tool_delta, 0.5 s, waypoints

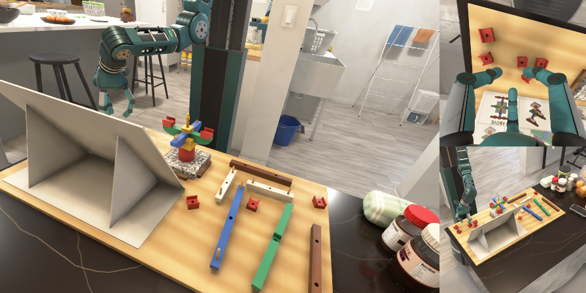R -315 341 678, 0 100 0, 77 1 -64, 44, tips 0 -30 153, 26 15 153, -26 15 152. Base. Camera 444, 6 54 84, 99 -12 0

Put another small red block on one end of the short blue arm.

R481433538499501524499t500500500i500500500m500500500
